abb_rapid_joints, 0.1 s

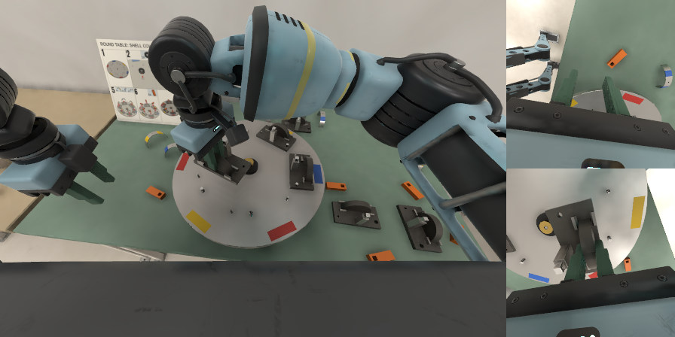R joints 120 0 -82 90 -87 98 31, 420 83 1015, 1 0 -100, -86 50 -1, 16. L joints 133 74 -94 134 101 -96 -27, 353 313 1008, 1 1 -100, 100 4 1, 40. Torso joints 416. Base. Head 0 54. Camera 182 0 1313, 59 0 -81, 0 -100 0
T_ROB_R: MoveAbsJ [119.6,-0.2,-81.6,90.2,-86.7,98.3,31.0], vmax, fine, tool0;
T_ROB_R: g_MoveTo 15.8;
T_ROB_L: MoveAbsJ [132.6,74.0,-94.2,134.2,101.4,-95.5,-27.1], vmax, fine, tool0;
T_ROB_L: g_MoveTo 40.3;
Set_torso [416.0];
Set_base [0.0,0.0,0.0];
Set_head [-0.1,54.1];

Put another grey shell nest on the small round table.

T_ROB_R: MoveAbsJ [119.7,-0.1,-81.6,90.0,-86.7,98.4,30.8], vmax, fine, tool0;
T_ROB_R: g_MoveTo 0.0;
T_ROB_L: MoveAbsJ [132.6,73.8,-94.3,134.1,101.3,-95.5,-27.1], vmax, fine, tool0;
Set_base [-28.9,30.3,-2.4];
